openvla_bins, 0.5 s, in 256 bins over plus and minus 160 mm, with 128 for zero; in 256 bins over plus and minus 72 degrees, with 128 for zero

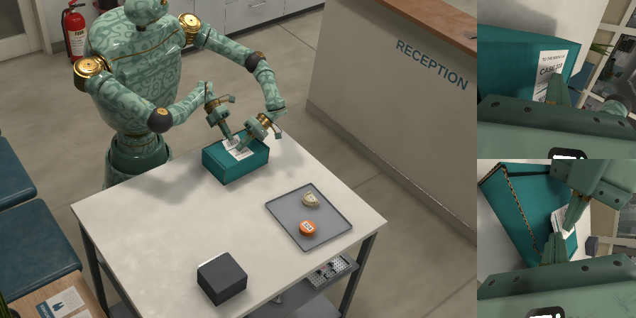R -35 -83 2049, 47 88 -8, 38 -28 -88, 0. L 3 -44 2021, -68 73 -1, -39 -38 -84, 0. Base. Camera 1466, 5 -72 -69

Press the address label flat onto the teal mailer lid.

128 125 126 128 128 128 32 128 128 128 128 128 128 0 128 128 128
